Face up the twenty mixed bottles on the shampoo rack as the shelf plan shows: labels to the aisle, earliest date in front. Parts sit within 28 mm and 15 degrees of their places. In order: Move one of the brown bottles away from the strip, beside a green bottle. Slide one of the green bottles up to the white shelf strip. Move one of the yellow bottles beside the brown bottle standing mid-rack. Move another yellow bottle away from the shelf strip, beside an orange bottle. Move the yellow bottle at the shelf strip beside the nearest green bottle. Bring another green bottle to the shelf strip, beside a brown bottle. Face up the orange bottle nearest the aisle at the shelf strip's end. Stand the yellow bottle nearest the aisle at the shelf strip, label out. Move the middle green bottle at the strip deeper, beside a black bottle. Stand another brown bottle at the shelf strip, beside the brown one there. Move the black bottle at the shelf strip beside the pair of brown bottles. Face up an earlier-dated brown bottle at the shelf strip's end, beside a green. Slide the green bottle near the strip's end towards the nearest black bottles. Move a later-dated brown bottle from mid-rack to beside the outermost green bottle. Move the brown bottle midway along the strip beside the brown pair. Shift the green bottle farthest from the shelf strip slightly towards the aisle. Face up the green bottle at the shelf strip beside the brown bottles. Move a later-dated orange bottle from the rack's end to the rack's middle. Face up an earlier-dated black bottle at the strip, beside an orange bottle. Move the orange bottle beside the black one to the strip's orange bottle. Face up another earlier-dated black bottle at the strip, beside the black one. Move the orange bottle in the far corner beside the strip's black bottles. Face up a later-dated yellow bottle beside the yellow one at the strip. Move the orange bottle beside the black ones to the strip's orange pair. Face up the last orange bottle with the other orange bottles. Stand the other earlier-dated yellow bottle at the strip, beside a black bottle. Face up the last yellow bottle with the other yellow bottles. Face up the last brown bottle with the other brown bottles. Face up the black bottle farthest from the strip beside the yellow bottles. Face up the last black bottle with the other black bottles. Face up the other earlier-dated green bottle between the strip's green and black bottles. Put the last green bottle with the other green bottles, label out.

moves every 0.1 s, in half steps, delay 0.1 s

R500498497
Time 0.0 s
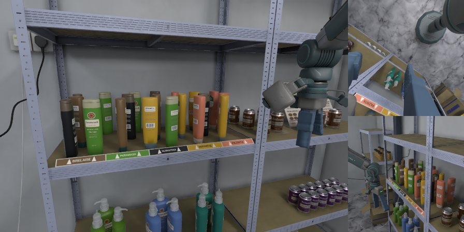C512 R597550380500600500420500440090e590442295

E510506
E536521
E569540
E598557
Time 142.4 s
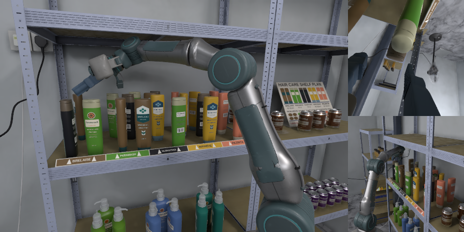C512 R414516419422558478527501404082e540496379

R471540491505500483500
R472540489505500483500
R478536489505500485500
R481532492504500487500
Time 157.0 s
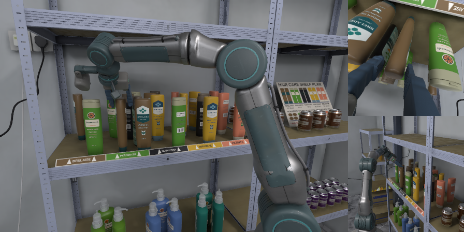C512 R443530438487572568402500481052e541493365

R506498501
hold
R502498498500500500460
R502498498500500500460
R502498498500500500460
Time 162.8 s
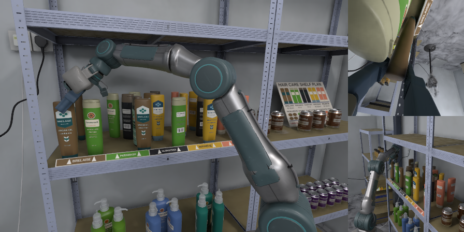C512 R403530410434573481527498404039e528502379

R497496497
R499502496
hold
hold
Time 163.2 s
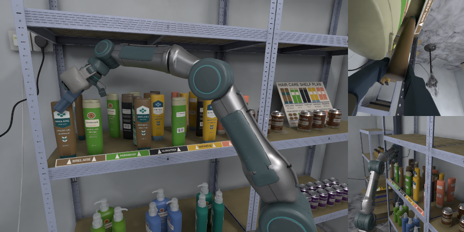C512 R402530410434573481526499404039e528502379

hold
R503500497500500500514
R503500495500500500506
hold
hold
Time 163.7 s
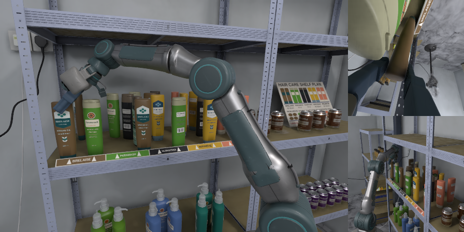C512 R402531409434573481526499404045e528502378

hold
hold
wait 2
R516480502498500506500
R530462506496500514500
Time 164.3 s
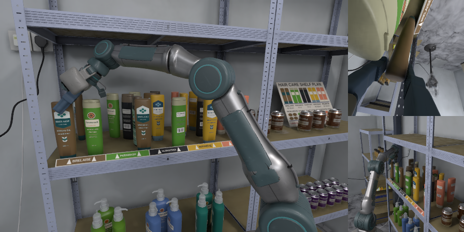C512 R403530409433572481527499404045e529501378

R539450508495500517500
R541450511497500518500
R540454513497500518500
R544456514496500515500
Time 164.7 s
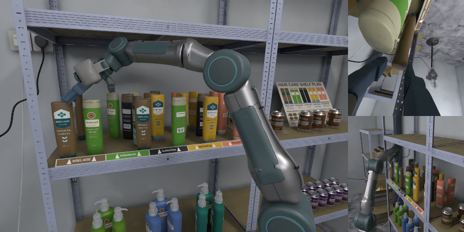C512 R411520412424562479527500404045e539496376

R554468522497502512500
R564482530498502506508
R576492539499504502500
R579496544
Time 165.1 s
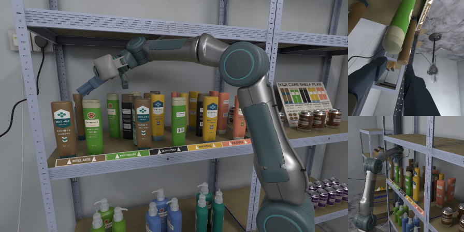C512 R424516418421557479525500403048e549492374

R569498538
R550498529500502500500
R527498515
hold
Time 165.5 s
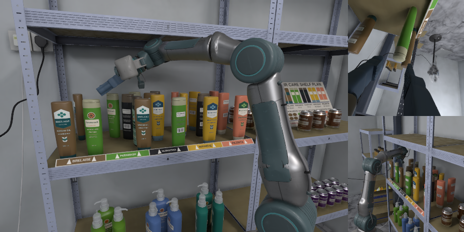C512 R435516425420557481524500403053e555491373

hold
hold
hold
hold
R493516494504502493500
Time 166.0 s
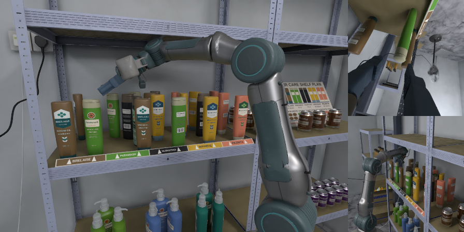C512 R434516425420557481524500403053e555491373

R480534491506502485500
R467544490507500481500
R467544492505500481500
R471536491504500485500
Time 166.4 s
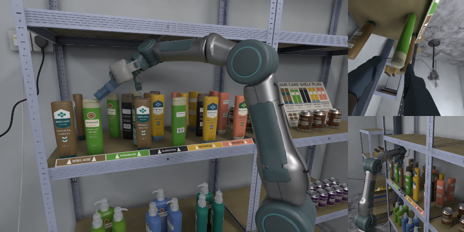C512 R429524423427566483523501403053e548493375

R479528493503500486500
R486520499502500490500
R488514505501500494500
R495506503
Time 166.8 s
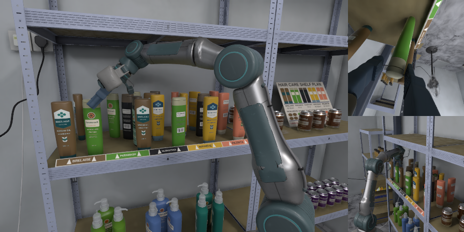C512 R424530423433573485523501403053e543495378

hold
hold
R502496499502500500460
R502496499500500500460
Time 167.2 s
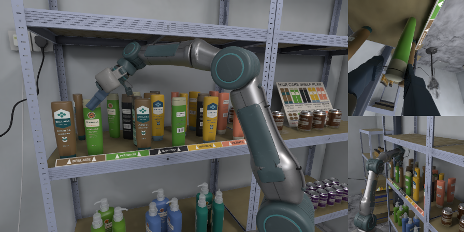C512 R424531423434573485523501403053e542495378

R502496499500500500460
R502496499500500500460
R502496499500500500490
R503496497500500500490
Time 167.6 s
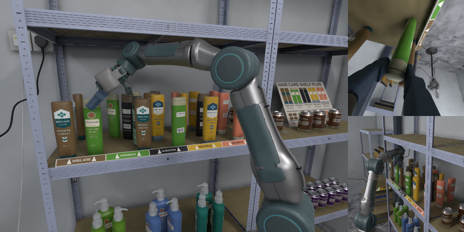C512 R423531423434573485523501403040e542495378

R505494497500500500490
R505482497
R504470499
R502474499
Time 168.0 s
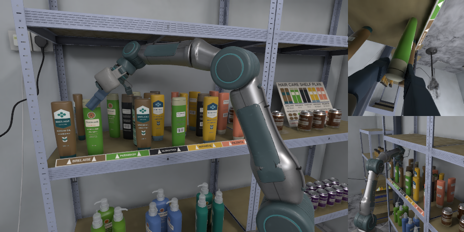C512 R424529423434574485523501403039e542495378

R502486499
R502492499
R504492499
hold
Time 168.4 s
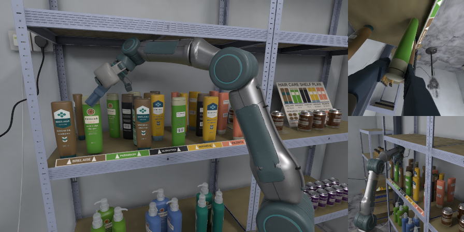C512 R423527423434574485523501403039e542495378

hold
hold
R517496515506498501500
R533498531510498502500
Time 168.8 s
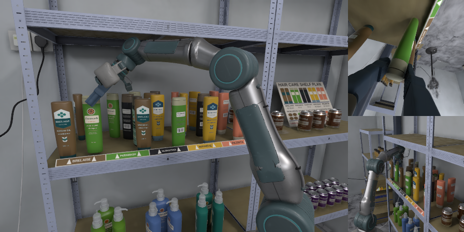C512 R424527424434574486524502403039e542495378

R549496547508496502500
R557496552504494501500
R554496553502494501500
R545498545
